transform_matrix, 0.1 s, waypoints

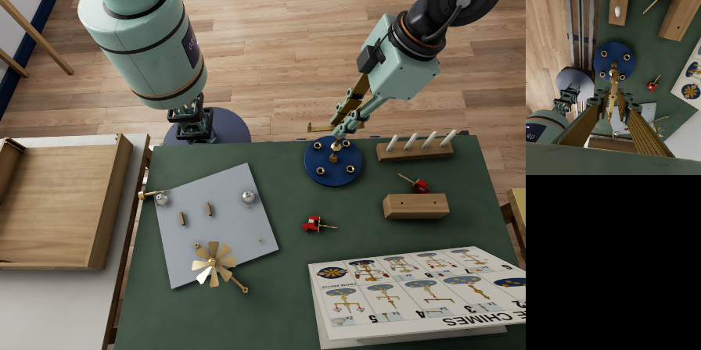R 583 -401 1006, -35 -3 -94, 6 -100 1, 21. Camera 466 -801 1602, -10 41 -91, 99 3 -10
matrix: 0.935 0.062 -0.348 0.583 0.055 -0.998 -0.031 -0.401 -0.349 0.010 -0.937 1.006; gripper: 0.021

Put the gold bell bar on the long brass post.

matrix: 0.938 0.068 -0.340 0.598 0.062 -0.998 -0.028 -0.394 -0.341 0.005 -0.940 0.980; gripper: 0.010
